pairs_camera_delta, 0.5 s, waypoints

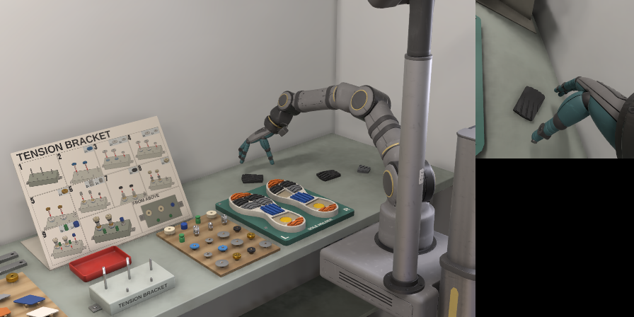R 60 7 2106, 3 93 37, -97 -6 24, 81, tips 12 -9 104, 18 88 105, 4 88 105. Base. Camera 844, -4 -93 -37

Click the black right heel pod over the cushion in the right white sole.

position x=-14 y=+42 z=-7 rotation rx=-0.1 ry=-1.3 rz=-0.6 thumb thumb_x=+0 thumb_y=+0 thumb_z=+0 index index_x=+0 index_y=+0 index_z=+0 middle middle_x=+0 middle_y=+0 middle_z=+0
